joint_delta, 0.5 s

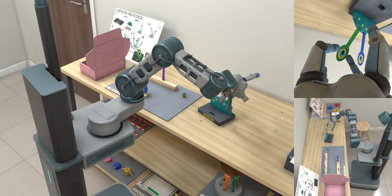R joints -6 79 36 86 -72 31 -93, 612 -266 191, 77 29 -57, 2 88 47, 31, tips 0 -25 156, 98 0 156, 0 25 157, -100 0 155. Torso joints 571. Base. Camera -448 -992 973, 50 66 -56, 80 -60 -1

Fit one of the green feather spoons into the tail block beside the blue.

R487511504514510494482485t500504498i500500500m500492497r500500500 B500500500
